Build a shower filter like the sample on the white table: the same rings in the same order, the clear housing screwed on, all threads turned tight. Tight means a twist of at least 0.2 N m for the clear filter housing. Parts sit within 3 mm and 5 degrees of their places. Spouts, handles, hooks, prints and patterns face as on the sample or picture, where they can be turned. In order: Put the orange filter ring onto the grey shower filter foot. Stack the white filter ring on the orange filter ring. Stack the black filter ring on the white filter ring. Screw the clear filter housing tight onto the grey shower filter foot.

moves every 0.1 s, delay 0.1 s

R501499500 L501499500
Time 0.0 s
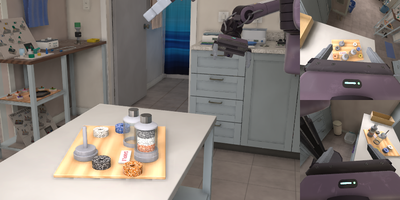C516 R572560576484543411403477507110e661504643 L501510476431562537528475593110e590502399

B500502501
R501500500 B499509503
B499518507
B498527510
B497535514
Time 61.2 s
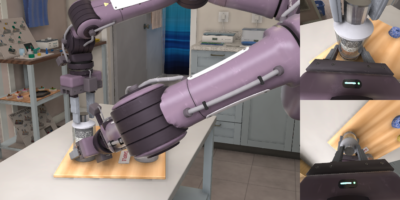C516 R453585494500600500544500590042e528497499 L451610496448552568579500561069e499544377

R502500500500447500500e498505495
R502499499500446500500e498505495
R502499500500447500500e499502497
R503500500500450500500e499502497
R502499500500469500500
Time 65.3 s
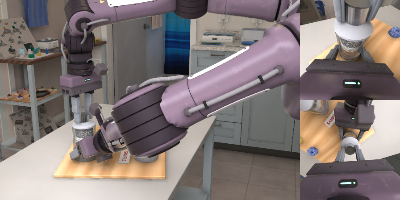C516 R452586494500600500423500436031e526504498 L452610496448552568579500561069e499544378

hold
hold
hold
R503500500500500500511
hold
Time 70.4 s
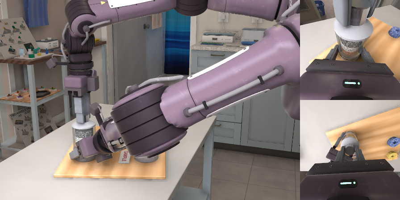C516 R453585494501600500544500590031e526502498 L451610496448552568579500561069e499544378

R502500500500553501500
R503500500501553500500e498503498
R502500501500553500500e499502494
R502500501500553500500e499501495
R503500501501553500500
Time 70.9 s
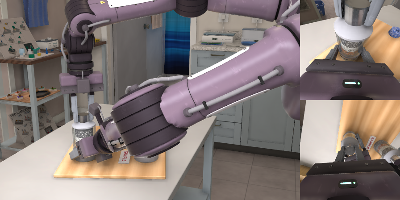C516 R453585494500600499599500510031e527501499 L451610496448552568579500561069e499544378

R503500501501553500500e499503495
R503500501500553500500
R503500501500553500500e499503496
R503500501501553500500e499501494
R503500500501553500500e499501494
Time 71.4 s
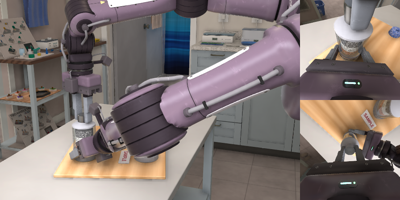C516 R453586494500600500562500421031e527502499 L451610496448552568579500561069e499544378

R503500501500553500500
R503500501500553500500e499505494
R503500501500547500500e499503495
R503500500500537500500e499502496
R503500500500530500500
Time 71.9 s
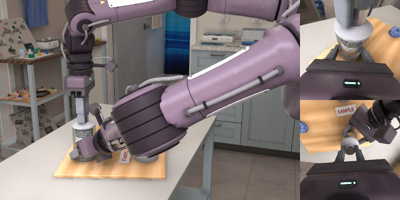C516 R452586494500600500478500402031e527502499 L451610496449552568580500560069e499544378

R503500500500528500500
R503500500500522500500
R503500500500513500500
hold
hold
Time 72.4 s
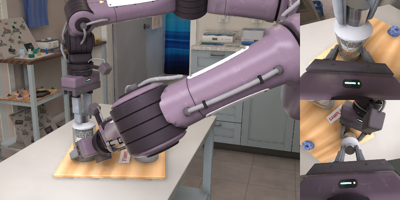C516 R452586494500600500451500413031e526503499 L452610496450552569581500559069e499544377

hold
hold
hold
R504500499
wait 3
R503500500500502500525 L500500500499497499523
hold
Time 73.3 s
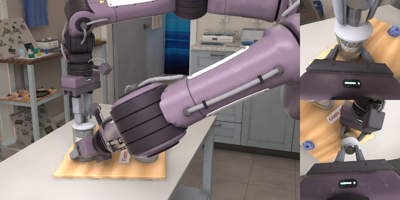C516 R452586494500600500451500413031e526503499 L452610496450552569581500559069e499544377

hold
hold
L500499500500498500500
R504499499
R504494499e500496495 L504494496
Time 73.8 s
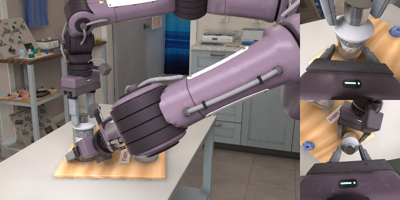C516 R452586494500600500450500413056e526503499 L451610496449553567579500561092e499544378

R503485500e500490494 L509488490
R503474499e501484494 L515480482
R504465499e502480493 L520472475
R504463499e502480490 L520471474
R503470499e501487489 L517477480
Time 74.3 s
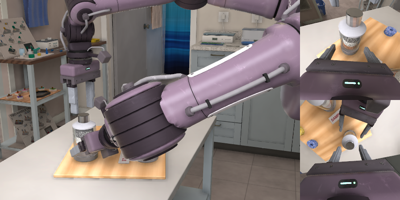C516 R453574494500600500450500414056e528492498 L458601487448553567579500561092e497540364

R503482500e499494489 L511486488
Re498500492 L504494496
hold
R503500501
L502499500
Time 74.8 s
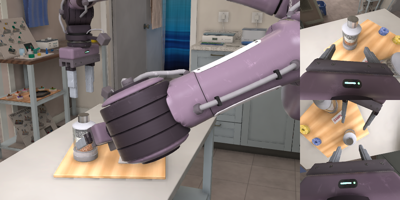C516 R452567494500600500450500414056e529490497 L462596482448553567579500561092e498538360

hold
R503500500
hold
hold
hold
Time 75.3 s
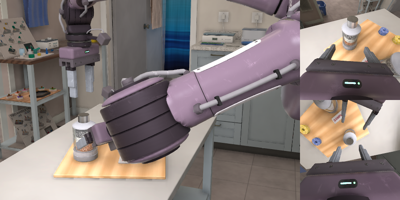C516 R452567494500600500450500414056e529490497 L462596482448553567579500561092e498538360

hold
hold
hold
hold
hold
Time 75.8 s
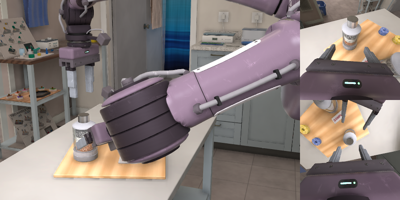C516 R452567494500600500450500413056e529490497 L462596482448553567579500561092e498538360

hold
hold
hold
hold
hold
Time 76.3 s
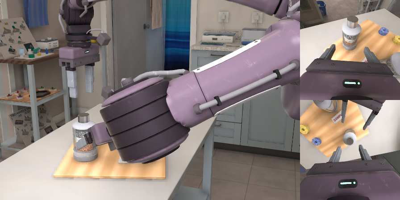C516 R452567494500600500450500414056e529490497 L462596482448553567579500561092e498538360

done
